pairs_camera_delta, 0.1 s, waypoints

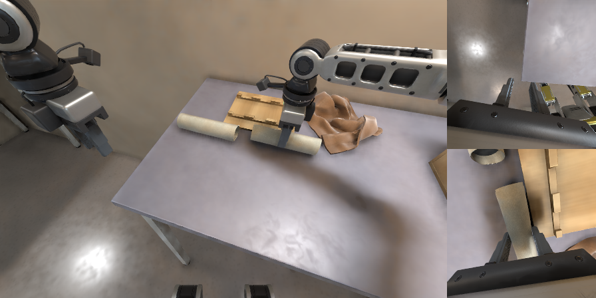R 166 -34 513, 0 66 75, 33 -71 63, 43. L -246 -7 359, 0 66 75, 89 34 -30, 33. Base. Head 0 49. Camera 397, 0 -66 -75

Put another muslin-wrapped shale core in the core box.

R: position x=-1 y=-13 z=-16 rotation rx=+0.7 ry=+0.4 rz=+0.4 grip=-9 | L: position x=+0 y=+0 z=-1 | base forward=+0 left=+0 turn_left=+0.0 | head pan=-0.3 tilt=-0.1
